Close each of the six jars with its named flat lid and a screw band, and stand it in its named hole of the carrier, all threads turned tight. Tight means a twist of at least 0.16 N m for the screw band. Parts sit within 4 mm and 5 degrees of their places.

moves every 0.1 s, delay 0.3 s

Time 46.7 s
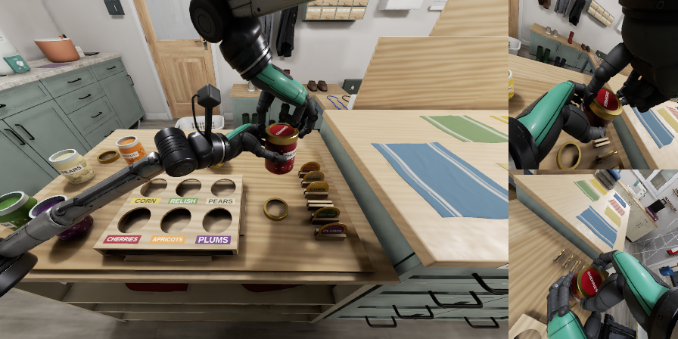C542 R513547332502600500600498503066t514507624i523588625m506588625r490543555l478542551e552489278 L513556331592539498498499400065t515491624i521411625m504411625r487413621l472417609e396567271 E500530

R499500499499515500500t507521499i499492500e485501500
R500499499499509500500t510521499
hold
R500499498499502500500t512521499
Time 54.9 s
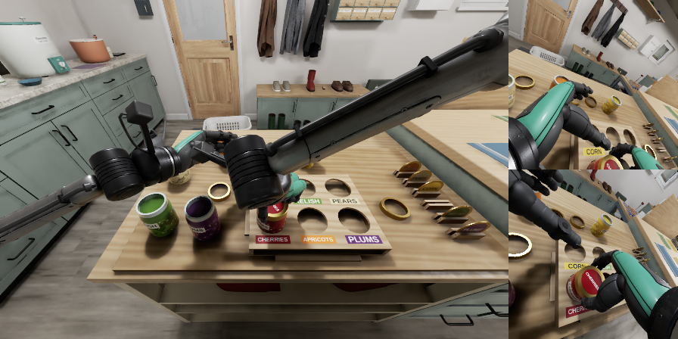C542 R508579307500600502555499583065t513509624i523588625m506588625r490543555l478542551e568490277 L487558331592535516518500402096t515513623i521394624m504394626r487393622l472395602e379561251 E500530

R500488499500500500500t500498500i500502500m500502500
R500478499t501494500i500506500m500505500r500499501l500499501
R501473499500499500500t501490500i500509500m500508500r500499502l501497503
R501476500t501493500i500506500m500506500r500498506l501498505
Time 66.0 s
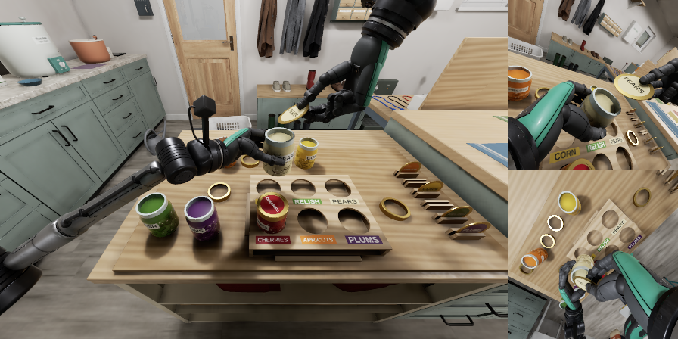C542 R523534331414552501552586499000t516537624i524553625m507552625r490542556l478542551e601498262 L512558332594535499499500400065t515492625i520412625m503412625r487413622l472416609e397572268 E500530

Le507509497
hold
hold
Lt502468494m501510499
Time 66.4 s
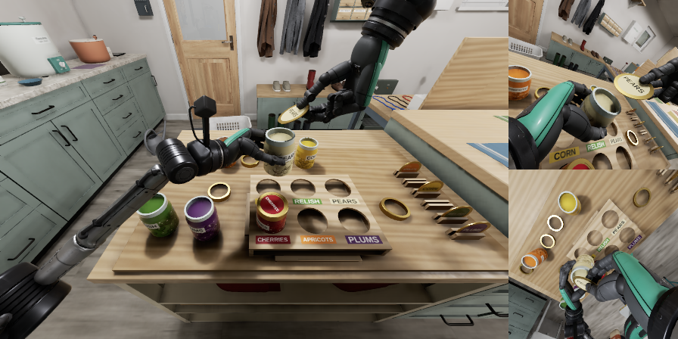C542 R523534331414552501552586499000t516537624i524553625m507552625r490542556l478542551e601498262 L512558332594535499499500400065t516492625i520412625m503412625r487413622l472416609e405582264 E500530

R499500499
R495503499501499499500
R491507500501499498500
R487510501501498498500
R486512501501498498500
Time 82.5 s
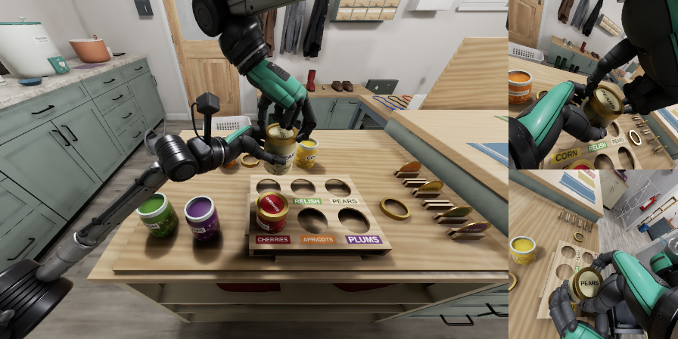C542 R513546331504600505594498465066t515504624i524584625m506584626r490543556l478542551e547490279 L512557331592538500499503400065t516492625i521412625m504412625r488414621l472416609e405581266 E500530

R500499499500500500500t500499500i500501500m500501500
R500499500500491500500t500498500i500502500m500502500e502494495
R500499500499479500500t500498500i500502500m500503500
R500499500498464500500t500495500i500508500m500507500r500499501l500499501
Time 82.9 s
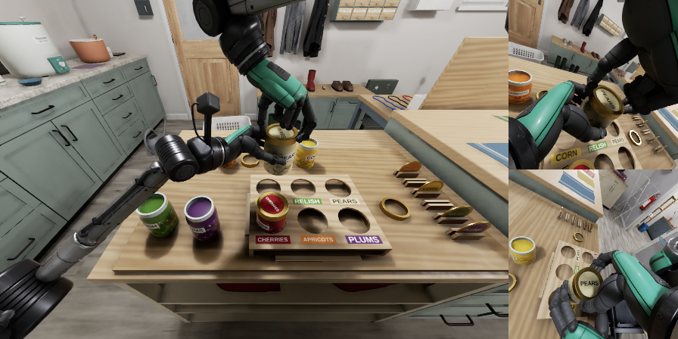C542 R513546331504600504593498464068t515502624i524585625m506585626r490543556l478542551e547490279 L512557331592538500499502400065t516492625i521412625m504412625r488414621l472416609e405581266 E500530

R500500501498453500500i500509500m500509499r500499502
R499500501498447499500t500498500i500507500r500498506l501498505e533486486
R499500500498445498500r500499504l500499503
R498500499498444498500t500501500m500501500r500497504l500500504
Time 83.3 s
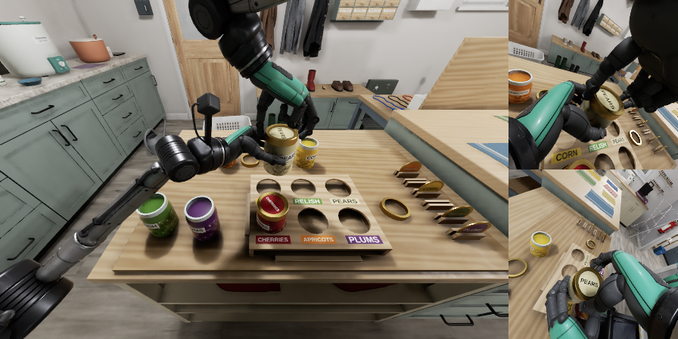C542 R513546331502600503600498501077t515498624i524591626m506590626r490542556l478541551e550486276 L512557331592538500499502400065t515492625i521412625m504412625r487414621l472416609e405582265 E500530

R499500499499445498500r500498503l500499504e548501488
R500500500499445499500r500499503l501499504
R500499499499445499500r500500502e552514488
R501500499499445499500
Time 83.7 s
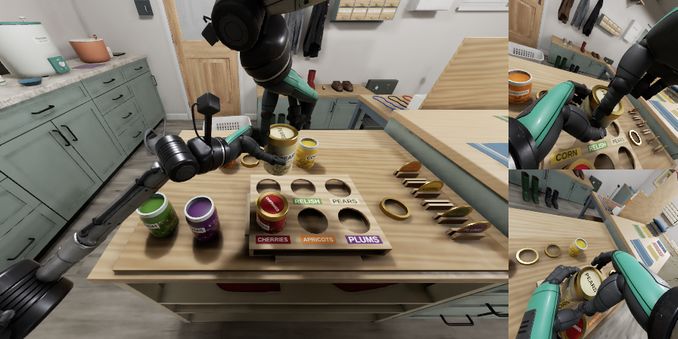C542 R513546331501600501570498572083t515497624i524595625m506595625r490540562l478540556e566483272 L512557331592538500499502400065t515492625i521412625m504412625r487414621l472416609e405582266 E500530

R501500499499445499500r500501501l500500501e548528492
R502500500499445500500r500501501
R502500500499445500500r500501501
R501501500499446500500r500500501
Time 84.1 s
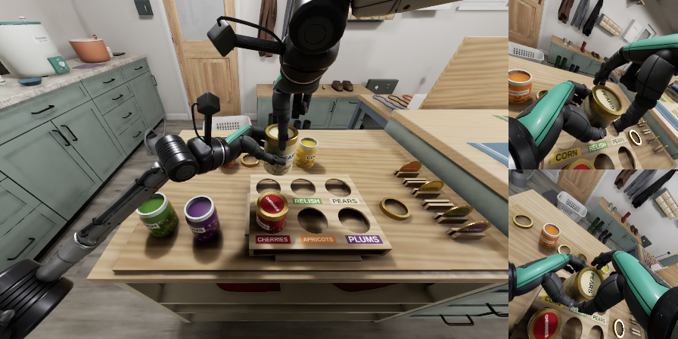C542 R512546331502600501498499600083t515498624i524595625m506595625r490539564l479539559e586488267 L512557331592538500499502400065t515492625i521412625m504412625r487414621l472416609e405581266 E500530

R501501501499447499500
R501501501498446499500
R501501500498445500500
R501501499498444500500
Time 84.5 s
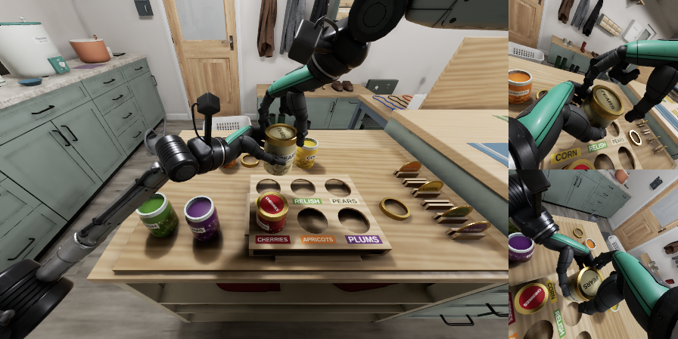C542 R512546331502600501428501569083t515498624i524595625m506595625r490540565l479539560e599502267 L512557331592538500500502400065t515492625i521412625m504412625r487414621l472416609e405582266 E500530

R500501499498444499500
R499500499499445499500e460509530
R499500499499447499500
R500500499499456499500
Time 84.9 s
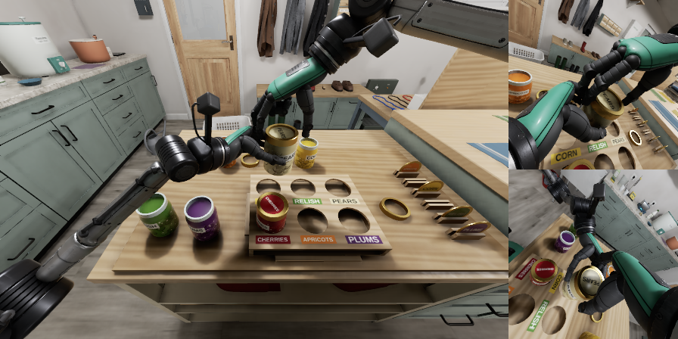C542 R513546331502600501400502498083t515498624i524595625m506595625r490540566l479539560e596514276 L512557331592538500500502400065t515492625i521412625m504412625r487414621l472416609e405581265 E500530

R500500499498467499500
R500499499499482499500e480497507
hold
hold
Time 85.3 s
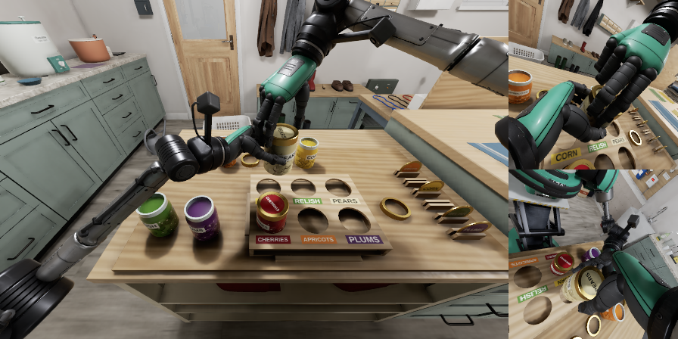C542 R513546331501600501424501435083t515498624i524595625m506595625r490540566l479539560e581517286 L512557331592538500500502400065t515492625i521412625m504412625r487414621l472416609e405581265 E500530

hold
Rt500503500i500498500m500498500
R499500500500501499500t500506500i500495500m500495500
Rt500506500m500495500
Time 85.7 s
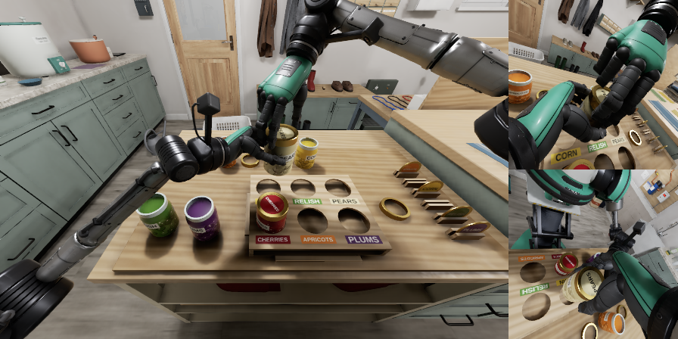C542 R513546331501600501431501427083t515498624i524595625m506595625r490540566l479539560e576517288 L512557331592538500499502400065t515492625i521412625m504412625r487414621l472416609e405582266 E500530

R500500499499501499500t500506500i500495500m500495500
Rt500506500i500495500m500495500 Lt503467494r500505500
R500500499500501500500t500506500i500495500m500495500
Rt500501500i500495500m501500500
R500499499500501500500t501505500i500499500m500499500
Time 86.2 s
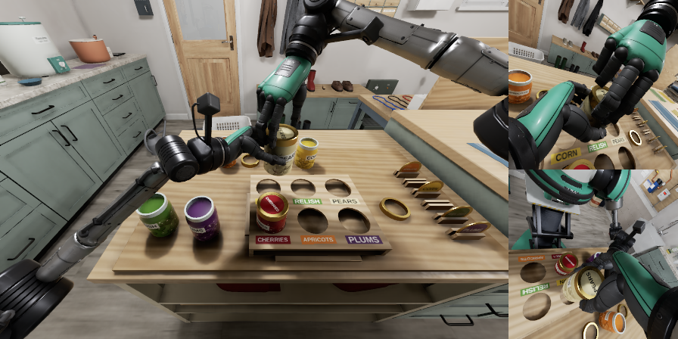C542 R513546331502600500430502428072t515504624i524590625m506590625r490540566l479539560e576517288 L512557331592538500500502400065t515492625i521412625m504412625r487414621l472416609e405582265 E500530

R500499500500502500500t501511500i499497500m500496499r500501498l500500498
Rt501517500i499494500m500493499r500500497l501500497
Ri499493500
R500499499500502500500t501516499i499491500m500491499r500500497l501501497
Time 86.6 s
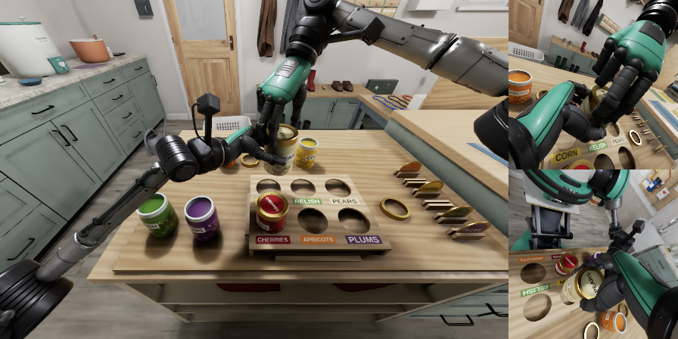C542 R513547331502600500430502429069t514505624i524587625m506589625r490540566l479539560e576517288 L512557331592538500499502400065t515492624i521412625m504412625r487414621l472416609e405582265 E500530

R500499499500509500500r500500497
R500499499501517500500l500500498
R500499499501529500500r499500497l500500498
R501499499501539501500e536494481
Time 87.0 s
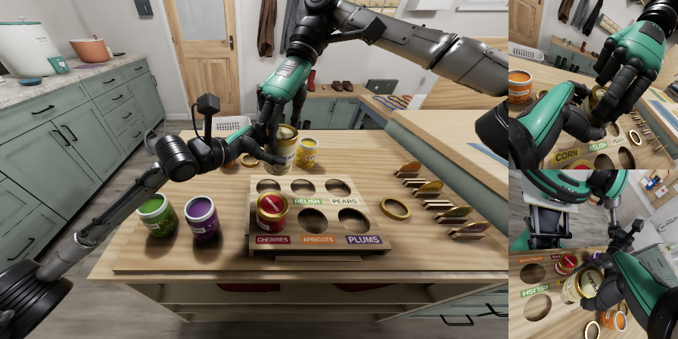C542 R513547331502600500428502431066t514507624i524588625m506588625r491540563l479539557e576517288 L512557331592538500499502400065t515492624i521412625m504412625r487414621l472416609e405581265 E500530

R501499499501546501500r500501497l500501498
R500499499502550501500
R500499500502551501500e530488474
R500499500502551501500t502516499r499501499l500501498
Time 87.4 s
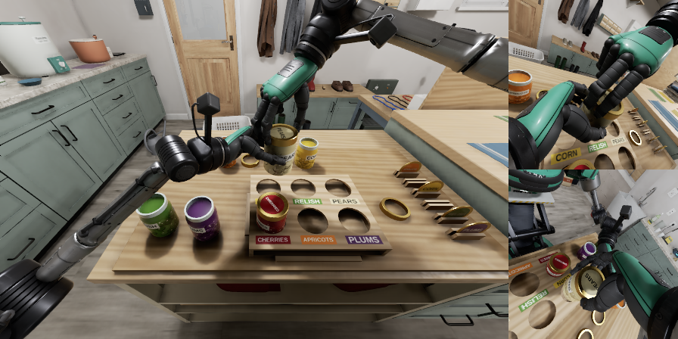C542 R513547331503600500407503462066t514507624i524588625m506588625r490540559l479540554e586516283 L512557331592538500499502400065t515492624i521412625m504412625r487414621l472416609e405581265 E500530

R500498500502550501500e514477477
R499499499501550501500
R499498499501551501500r500501499
R499498500501551501500e487469492
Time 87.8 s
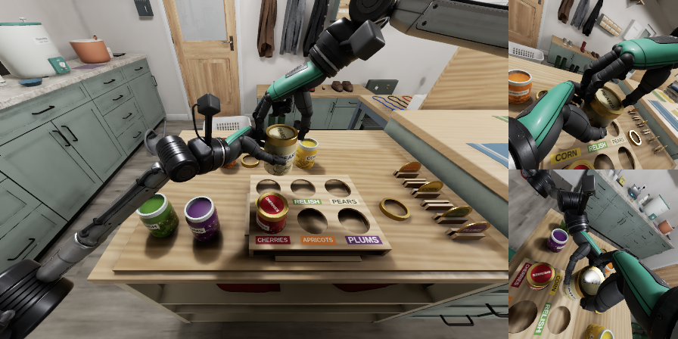C542 R513547331503600500405503532066t515507624i524588625m506588625r490541557l479541552e599512273 L512557332592538500499502400065t516492624i521412625m504412625r487414621l472416609e405582266 E500530

R499499500502551500500
R498499500502551500500
R498499500501551501500e462472506
R499498501501551501500
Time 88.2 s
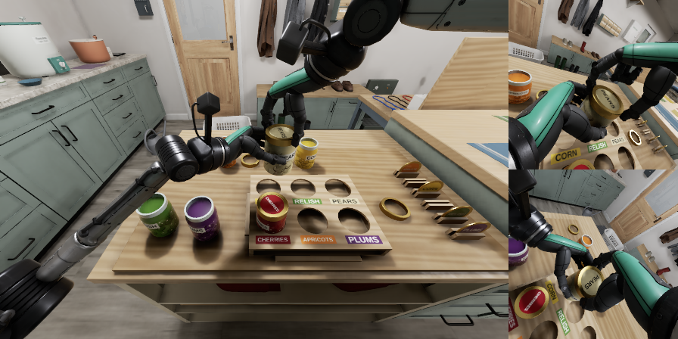C542 R513547331502600499450502587066t516507624i524588625m506588625r490542556l478541551e598500267 L512557331592538500499502400065t516492624i521412625m504412625r487414621l472416609e405581266 E500530

R500499500501551500500e453479508 Lt501468495m501511498
R499499500502551500500t500516499i500492500m500493499r500501499
R499499499501551500500e451491511
R500499499501551500500
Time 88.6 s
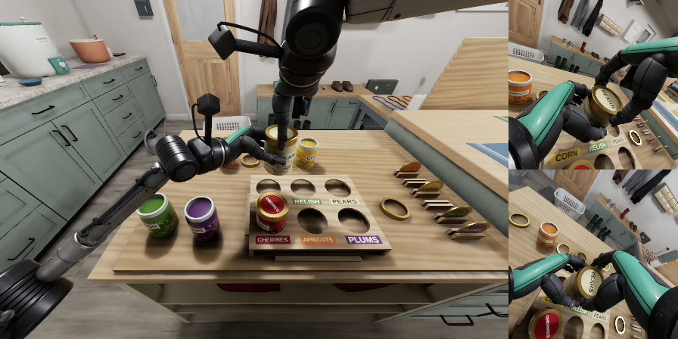C542 R513547331502600499520500598066t516506624i524587625m506588625r490542556l478541551e584489269 L512557332592538500499503400065t516492624i521412625m504412625r487414621l472416609e405582266 E500530

R500499499501549500500
R500500500501545500500e463506510
R500500500500535500500
R500499499500524500500
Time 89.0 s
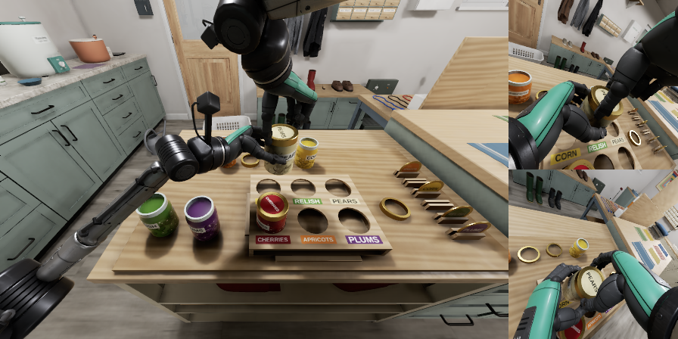C542 R513547331502600500580498560066t514506624i525587625m507587625r490543556l478541551e565485274 L512557331592538500499503400065t516492624i521412625m504412625r487414621l472416609e405581266 E500530

R500499499500513500500
hold
hold
R501499499500505500500t503519499i498492500m499492499
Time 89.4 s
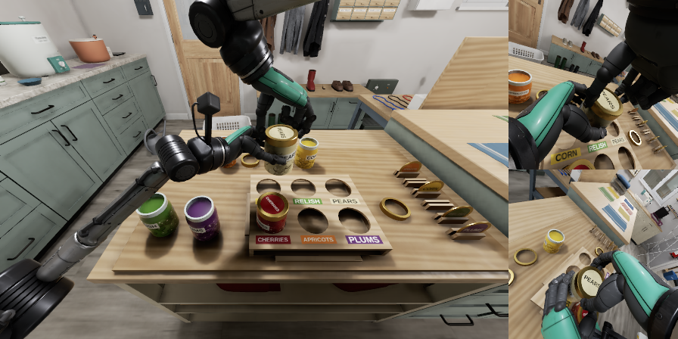C542 R513547332502600500599498513066t514506624i525587625m507587625r490543556l478541551e553488277 L512557331592538500499502400065t516492624i521412625m504412625r487414621l472416609e405581265 E500530

R501499499500511500500t503521499i498491500m499491499
R500499499500517500500
R500499499500519500500
R500499499500518500500e490505503 L499499500500500500500
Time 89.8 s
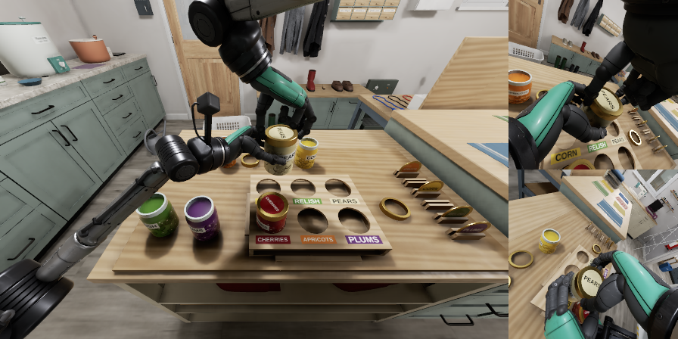C542 R513547332502600500600498506066t514506624i525587625m506587625r490543556l478541551e552488278 L512557331592538500499502400065t516492624i521412625m504412625r487414621l472416609e405581266 E500530

R501499499500515501500t505521499m500490499e490500500
R501498499500509500500
hold
Rt508521499
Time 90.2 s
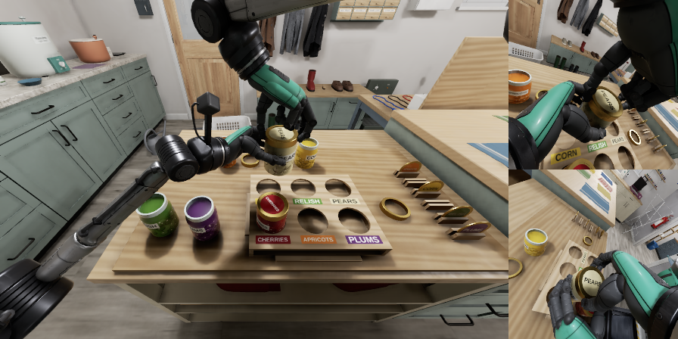C542 R513547331502600500598498482066t512507624i524586626m506588625r490543556l478541551e549491280 L512557331592538500499502400065t514493624i521413626m504412625r487414621l472416609e405581265 E500530

R500499499 Lt505467495
Rt509525497i498490499m499488498 Lt504475497i499513499m500508499r500504500
Rt509533495i497485499m499484497 Lt501491500i500504500m500503500r500501500
Rt510534495m499483497 L499499499t500501500i500499500m500499500r500499500
Rt509535494i497484499m499482497 L498499499t500501500i500499500r500498500l500498500
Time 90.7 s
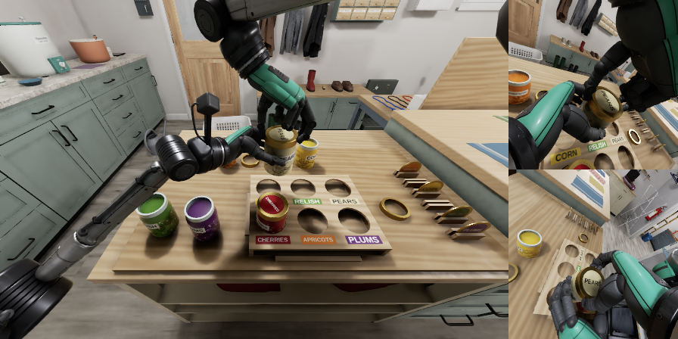C542 R513548332502600499597498475065t512507624i525586626m507588625r490543556l478541551e547491280 L512557331592538499498502400065t514493624i521413626m505412625r487414621l472416609e405581266 E500530

L497500499t500501500i500498500m500498500r500497500l500497500
R500498500t502535494m500484497 L492500499t500502500i500498500m500498500r500497500l500497500
Rt500534494i499482499 L485500499t501506500i500495500m500494500r500495500l500495499
L474499499t501511500i500489500m500489500r500490500l500491497
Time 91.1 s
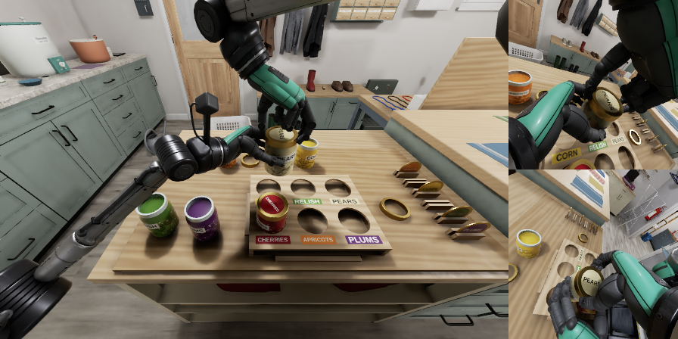C542 R513548331502600499597498475064t519507625i523587626m505587625r490543556l478541551e547491280 L512557331592538500499502400069t513495624i521411625m504410625r487412621l472414609e405581265 E500530

R500498499 L466499499t501514499i500486499m500485500r500486500l500488495
R505498499500496500500t499534494 L461499499t501512499r500490500l500489495
R512498500500491500500 L463499499r500493500
R521498501500485500500 L475500499500498499500r500496500
